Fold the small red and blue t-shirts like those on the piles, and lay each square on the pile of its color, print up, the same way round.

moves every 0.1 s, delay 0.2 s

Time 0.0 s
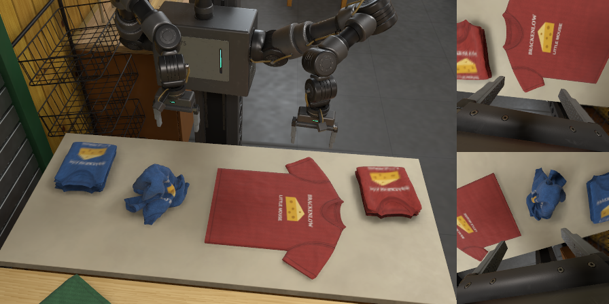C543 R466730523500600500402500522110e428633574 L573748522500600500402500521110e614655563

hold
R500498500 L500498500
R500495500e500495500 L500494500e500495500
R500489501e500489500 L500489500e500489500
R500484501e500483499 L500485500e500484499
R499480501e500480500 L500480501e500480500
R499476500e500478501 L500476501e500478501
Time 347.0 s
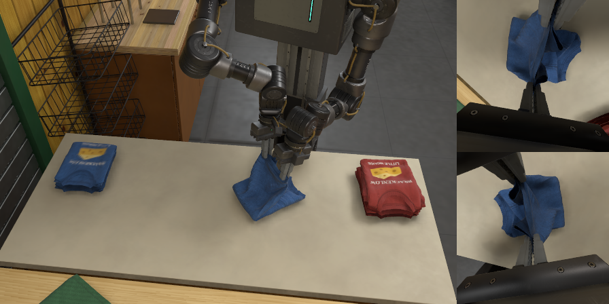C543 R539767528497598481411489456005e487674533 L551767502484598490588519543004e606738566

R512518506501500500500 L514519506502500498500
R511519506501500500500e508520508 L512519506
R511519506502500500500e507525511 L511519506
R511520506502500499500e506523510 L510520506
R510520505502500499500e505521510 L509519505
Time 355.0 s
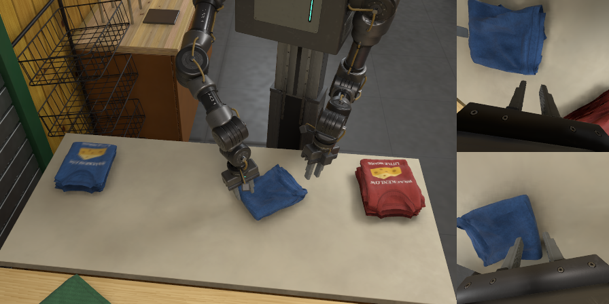C543 R519787502515599507412517457040e480687540 L574774511485599492588517543028e610736586

R499515500
R500511500
R501507501
R500503500
R499501500
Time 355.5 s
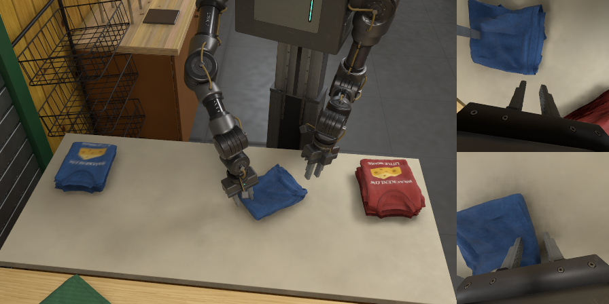C543 R519795502516598507412517457040e485691542 L574774511485599492588517543028e610736586

R499500500501500500500
hold
hold
hold
hold
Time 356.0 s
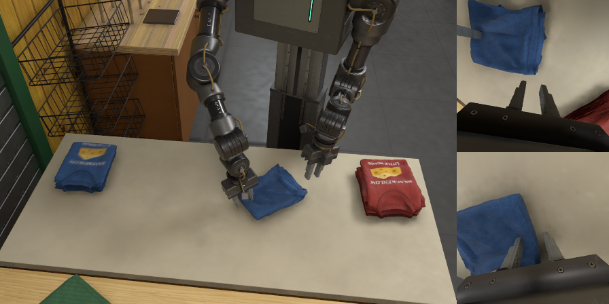C543 R518796502516598508412518457040e487692541 L574774511485599492588517543028e610736586

R501501500
R501502500
R501503501
R500503501
hold
R500502500
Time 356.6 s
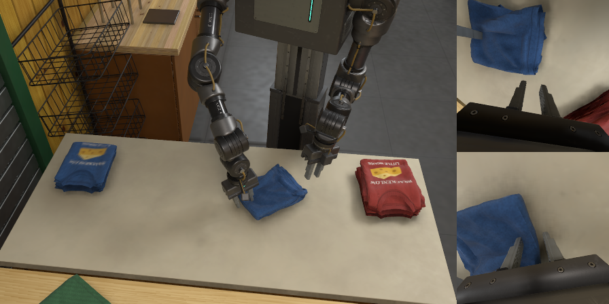C543 R519797502516598508412518457040e487692542 L574774511485599492588517543028e610736586

R501503500
hold
R500502501
hold
R500502500
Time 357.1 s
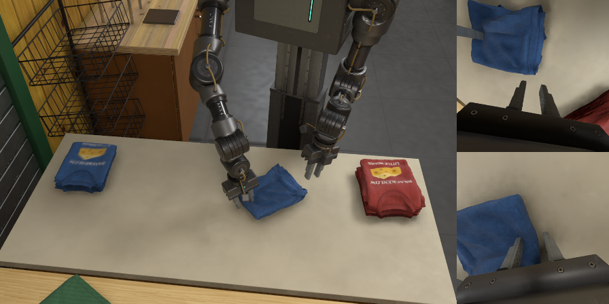C543 R519797502516598508412518457040e488693542 L574774511485599492588517543028e610736586

hold
hold
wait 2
R501502501500500500497
R502502501500500500493
hold
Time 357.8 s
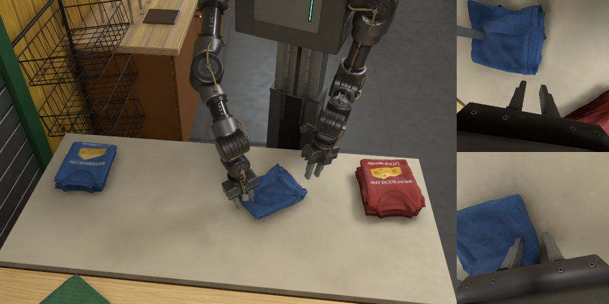C543 R519797502515598508412517457040e489693542 L574774511485599492588517543028e610736586

R502501502500500500496
hold
R501501501500500500495
R502501501
R501501501500500501497
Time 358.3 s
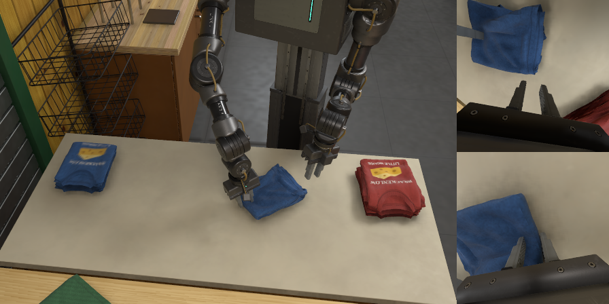C543 R520797503516598508412518457026e488693542 L574774511485599492588517543028e610736586

R502501501
R502501501500500500495
R502501502
R501502502500500500497
R502501502
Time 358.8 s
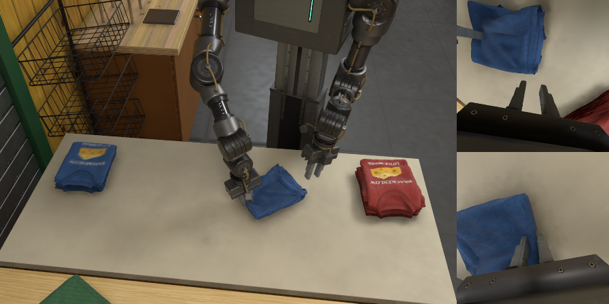C543 R521797503516598508412518457018e488693542 L574774511485599492588517543028e610736586

hold
R501502501500500500492
R500502501500500500492
R500502500500500500495
R500502500500500500495
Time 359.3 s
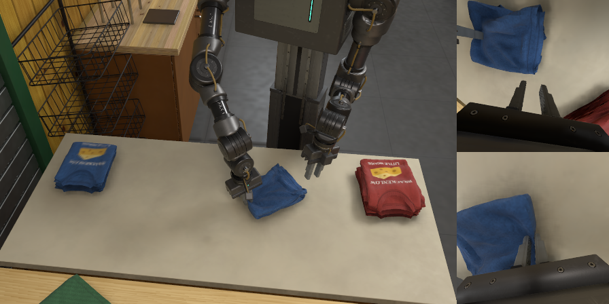C543 R522797504516598508412518457009e488693542 L574774511485599492588517543028e610736586

hold
hold
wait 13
R501497501499500501500
R502491501499500502500
R502484501499500503500
